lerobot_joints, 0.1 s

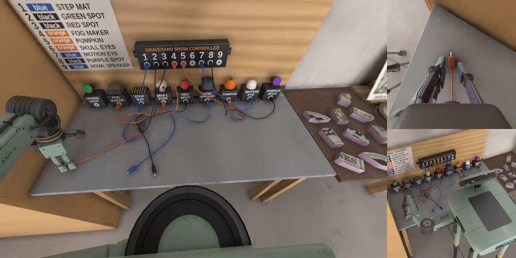R joints -104 97 91 105 -83 -94 -118, 500 445 32, -13 23 -96, 89 46 0, 26. Torso joints 621. Base. Head -4 52. Camera 231 -5 543, 61 -4 -79, -7 -100 0
{"j1.pos": -104.4, "j2.pos": 97.1, "j3.pos": 91.1, "j4.pos": 104.8, "j5.pos": -83.3, "j6.pos": -94.5, "j7.pos": -117.7, "grip.pos": 22, "t1.pos": 620.6, "forward.pos": 0.0, "left.pos": 0.0, "turn_left.pos": 0.0, "pan.pos": -3.8, "tilt.pos": 52.2}

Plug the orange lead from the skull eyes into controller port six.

{"j1.pos": -104.4, "j2.pos": 96.8, "j3.pos": 91.9, "j4.pos": 104.9, "j5.pos": -82.8, "j6.pos": -93.8, "j7.pos": -117.8, "grip.pos": 22, "t1.pos": 620.7, "forward.pos": 0.0, "left.pos": 0.0, "turn_left.pos": 0.0, "pan.pos": -3.7, "tilt.pos": 52.2}
